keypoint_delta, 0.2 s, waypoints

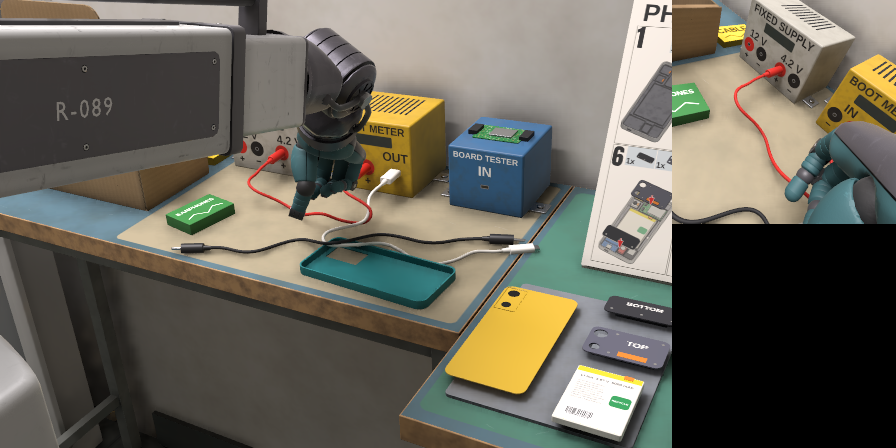R -74 452 909, -27 96 -4, 17 9 98, 7, tips 18 29 104, 18 66 105, 6 36 86, -8 31 78, -18 32 71. Base. Camera 505, -4 46 89, 100 8 0

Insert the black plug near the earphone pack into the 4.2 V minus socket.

R454504502490498502489497511t500500500i500500500m500500500r500500499l500500500 B500500500
